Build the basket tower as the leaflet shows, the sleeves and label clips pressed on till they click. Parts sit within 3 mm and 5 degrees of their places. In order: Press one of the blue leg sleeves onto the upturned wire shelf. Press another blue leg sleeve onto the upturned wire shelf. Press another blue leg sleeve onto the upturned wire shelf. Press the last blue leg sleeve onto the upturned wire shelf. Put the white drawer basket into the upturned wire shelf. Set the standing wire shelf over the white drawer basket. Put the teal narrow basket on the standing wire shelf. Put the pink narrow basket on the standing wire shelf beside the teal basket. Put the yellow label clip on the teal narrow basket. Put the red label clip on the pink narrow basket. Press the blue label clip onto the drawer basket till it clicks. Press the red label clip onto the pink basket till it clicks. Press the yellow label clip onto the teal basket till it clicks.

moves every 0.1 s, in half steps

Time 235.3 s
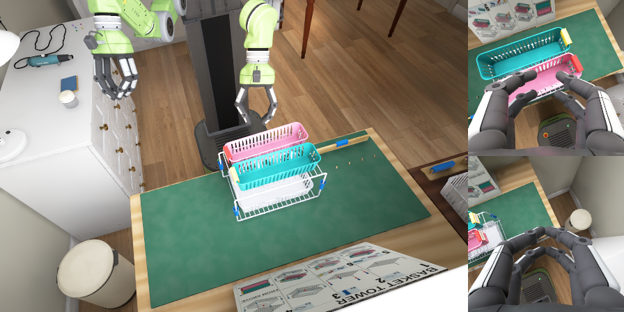C554 R417617389494585448401500512000t519492646i518505646m482505646r482492646e427620474 L506645388494584447401500512027t518522646i518478646m482478647r482522646e519625489

L512500511500506500500
hold
hold
L502500502
hold
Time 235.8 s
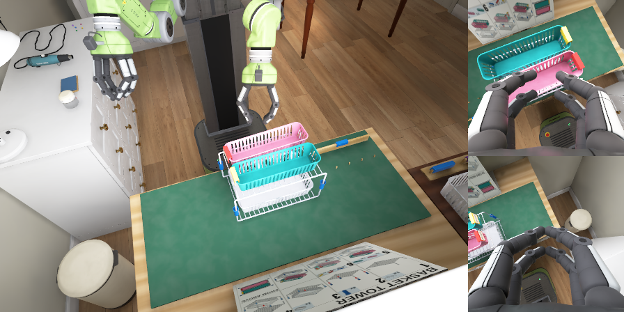C554 R416618389494585448401500512000t519492646i518505646m482505646r482492646e427620474 L506645388493585447401500513027t518522646i518478646m482478647r482522646e520626490

L503500505
hold
L502500502
hold
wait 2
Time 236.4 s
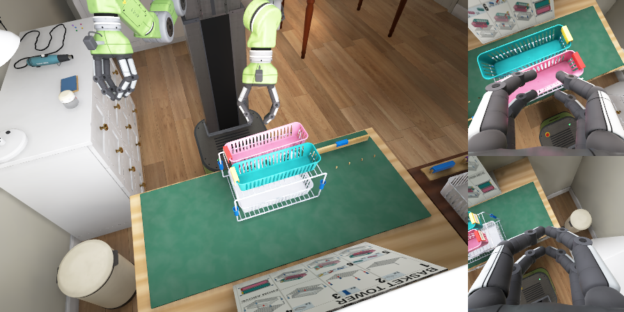C554 R416617389494585448401500512000t519492646i518505646m482505646r482492646e427620474 L507645388493585447401500513027t518522646i518478646m482478647r482522646e520626491

B498504500
B492515500
L503498505500500500500 B484529500
B479539501
